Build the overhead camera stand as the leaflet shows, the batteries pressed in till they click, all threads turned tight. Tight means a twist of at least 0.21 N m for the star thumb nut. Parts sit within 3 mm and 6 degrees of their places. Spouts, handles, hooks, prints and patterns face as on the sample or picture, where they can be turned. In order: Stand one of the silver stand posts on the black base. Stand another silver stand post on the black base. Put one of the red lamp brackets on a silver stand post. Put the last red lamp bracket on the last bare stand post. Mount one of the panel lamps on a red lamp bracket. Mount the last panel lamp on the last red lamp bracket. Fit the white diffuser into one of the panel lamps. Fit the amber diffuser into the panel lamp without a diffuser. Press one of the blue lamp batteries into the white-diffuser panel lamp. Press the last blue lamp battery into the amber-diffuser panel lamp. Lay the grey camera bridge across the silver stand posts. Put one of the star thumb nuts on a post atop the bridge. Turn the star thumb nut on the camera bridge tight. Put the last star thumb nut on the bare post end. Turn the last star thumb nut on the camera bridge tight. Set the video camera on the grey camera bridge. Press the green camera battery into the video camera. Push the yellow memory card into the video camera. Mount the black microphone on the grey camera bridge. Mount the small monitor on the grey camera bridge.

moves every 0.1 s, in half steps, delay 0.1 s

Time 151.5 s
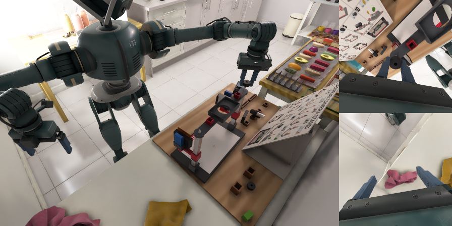C545 R405636338500600500600500505110e338596367 L585619408501600498401501517029e567590477

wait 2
L500504500
L500508502
L500510502500500502500
L500510500
L500510500
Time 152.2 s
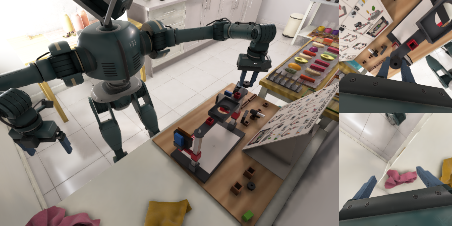C545 R405636338500600500600500505110e338596367 L585620409500600498401501517029e567591477

L500510500
L500512500
L500514500
L500514500
L500510500
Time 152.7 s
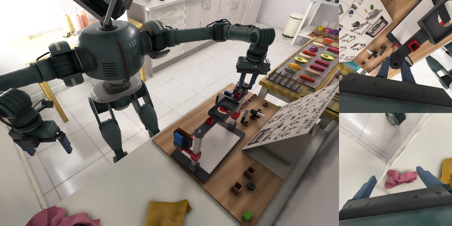C545 R405636338500600500600500505110e338596367 L585623409500600498401500517029e568592478

L500504500
L500504500
hold
hold
L500504500500508500506
L500504500500522500500e499494504
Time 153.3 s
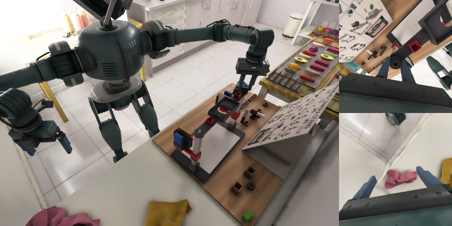C545 R405636338500600500600500505110e338596367 L585624409501600498402501519029e568593479

L500504500500548500500
L500504500500572500500
L500504500500588500500
L500504500500598500500
L500504500502602500500
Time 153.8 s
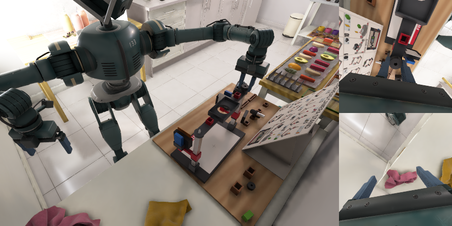C545 R405636338500600500600500505110e338596367 L585624409500600498428502570029e568592479

L500504500502604498500e500500498
L500504500500604498500
L500504500500606500500
L500504500502604500500e500500500
L500504500500604498500
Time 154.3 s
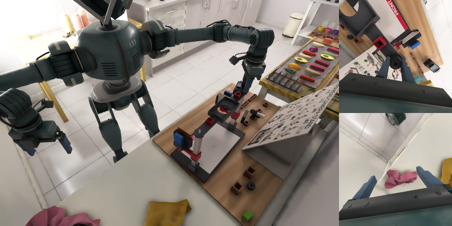C545 R405636338500600500600500505110e338596367 L585624408500600498517502599029e568593478

L500504502500604498500
L500504502502604500500
L500504502502604500500e500500498
L500504502502604498500
L500504502500604498500
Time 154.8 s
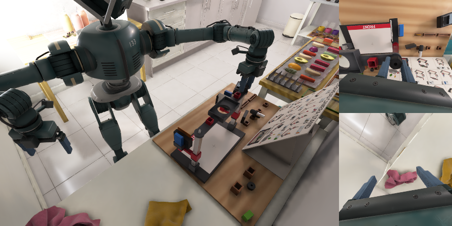C545 R405636338500600500600500505110e338596367 L585625408501600498595500532029e568593478

L500504502502604500500
L500504502502602498500e500500500
L500504502502604498500
L502504502502604498500
L502504502502602498500e500500500
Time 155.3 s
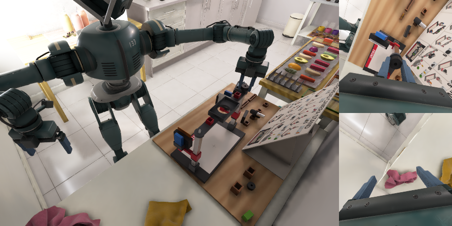C545 R405636338500600500600500505110e338596367 L585625408500600498585498447029e568594478

L502504500500602498500
L502504500500602498500
L502504500502604498500e500500500
L500504500500604498500
L500504500500604498500
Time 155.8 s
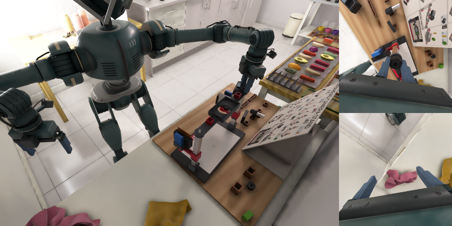C545 R405635338500600500600500505110e338596367 L585625408500600498505498400029e568594478

L500504500500602498500
L502504500500604498500e500498502
L502504500500602500500
L500504500500592500500
L500504498500574500500
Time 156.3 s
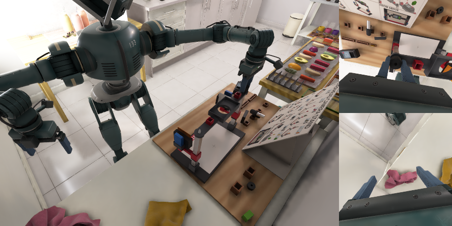C545 R405636338500600500600500505110e338597367 L585625409500600498422499438029e568594478

L500504498500544500500
hold
hold
L500504500500492500510
L500504500500478500509
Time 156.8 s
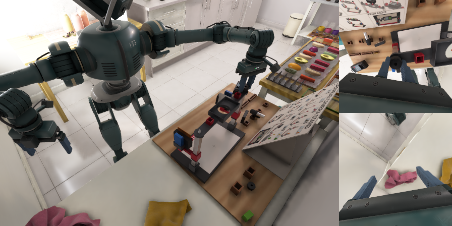C545 R405636338500600500600500505110e338597367 L585625409501600498409500459033e568594478

L500502500500452502500e500496502
L500500500498428502500
L500498500498410502500
L500500500500400502500
L500500500500396502500e500496498
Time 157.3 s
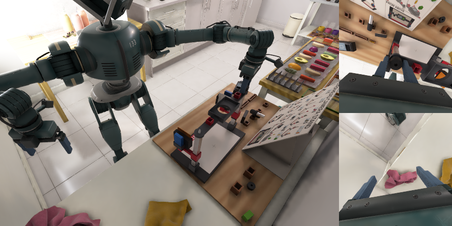C545 R405636338500600500600500505110e338596367 L585625409500600497447498415038e568594478

L500500500500396500500
L500500500500396500500
L500500500500396502500e500498498
L500500500500396502500
L500500500500396502500
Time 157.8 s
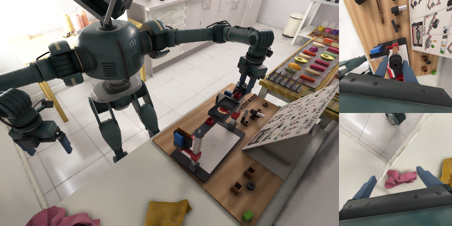C545 R405636338500600500600500505110e338596367 L585625409500600498550498414038e568594478

L500502500500396502500e500496500
L500500500500394502500
L500498500498394500500
L500500500500396500500
L500502500500396502500e498494502
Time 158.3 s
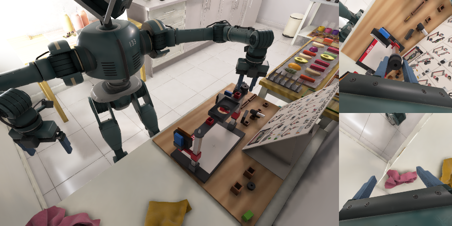C545 R405636338500600500600500505110e338596367 L585625408501600498599499485038e568594478

L500500500500396502500
L500498500498398502500
L500500500498394502500
L500502500500394502500
L500500500500396502500
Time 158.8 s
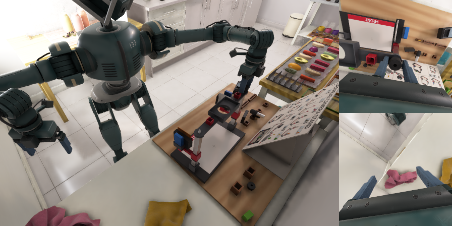C545 R405635338500600500600500505110e338597366 L585625409500600498567502574038e568593479

L500500500500394500500e500494502
L500500500500396500500
L500498500498398502500
L500500500498396502500
L500500500500396502500e500498500
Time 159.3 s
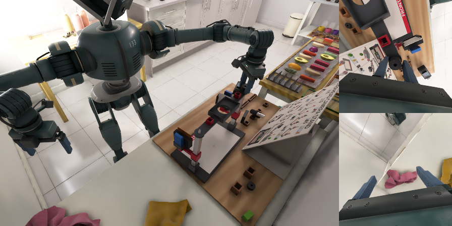C545 R405636338500600500600500505110e338596367 L585625409500600497475503597038e568593479

L500500500500396502500
L500500500500394502500
L500502500500398500500e500498500
L500500500500410500500
L500500500498426500500
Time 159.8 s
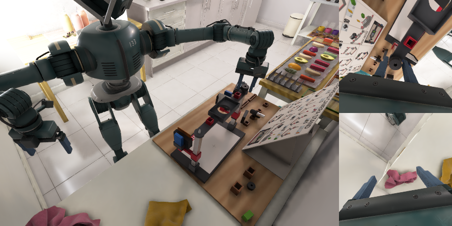C545 R405636338500600500600500505110e338596367 L585625408500600498406501534038e568593479

L500500500500456500500
L500500500500486500500
hold
hold
L500500500500510500487
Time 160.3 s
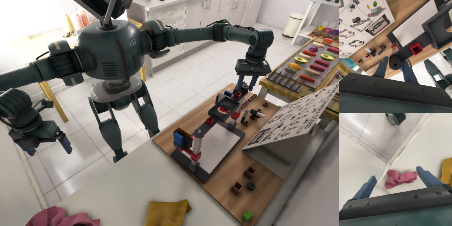C545 R405636338500600500600500505110e338596367 L585625408501600498400501508038e568593479

L500500500500522500500
L500500500500546500500e498492504
L500500500500572500500
L500500500502592500500
L500500500502600498495
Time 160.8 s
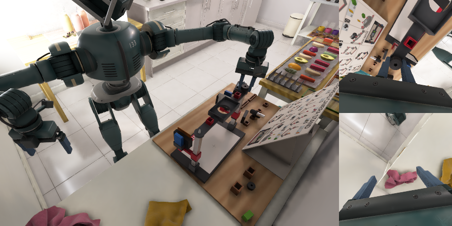C545 R405636338500600500600500505110e338597366 L585625408500600498412501548029e568592479

L500500500500604498500
L500500500500606500500
L500500500500606500500e499496504
L500500500500604498500
L500500500500604498500
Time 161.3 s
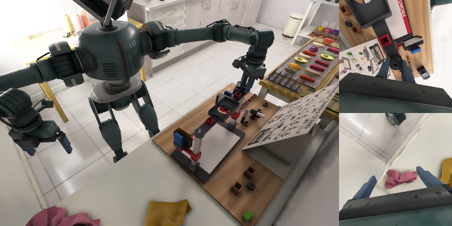C545 R405635338500600500600500505110e338597366 L585625408500600498501502600029e568592479

L500500500500606498500
L500500500500604498500
L500500500500604500500
L500500500500604500500e500496502
L500500500500606498500
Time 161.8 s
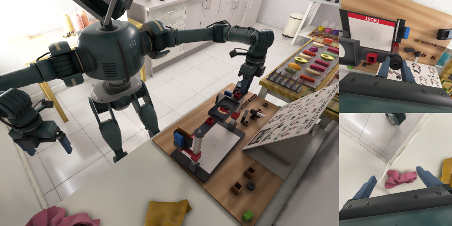C545 R405636338500600500600500505110e338597367 L585625408500600498579501562029e568594478

L498500500500604498500
L500500500500604500500
L500500500500604500500
L500500500500604498500e500498502
L498500500500604498500
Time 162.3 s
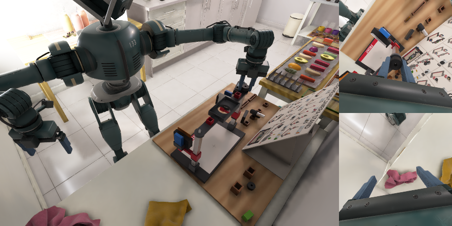C545 R405636338500600500600500505110e338596367 L585625408500600498595499468029e568594478

L498500500502606500500
L500500500502604500500
L500500500500604498500e500498502
L500500502500606498500
L500500500500606500500
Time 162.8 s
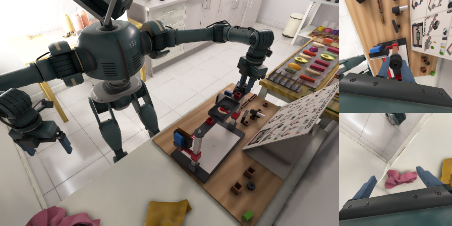C545 R405636338500600500600500505110e338597367 L585625409501600498516498401029e568594478

L500500500500604500500
L500500500500604498500e500496502
L500500500500606498500
L500500500500604498500
L500500500500592498500
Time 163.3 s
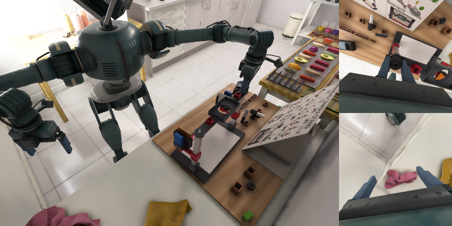C545 R405636338500600500600500505110e338596367 L585625409500600498434499425029e568594478

L500500500500576500500
L500500500500544500500
hold
L498500500500502500500
hold
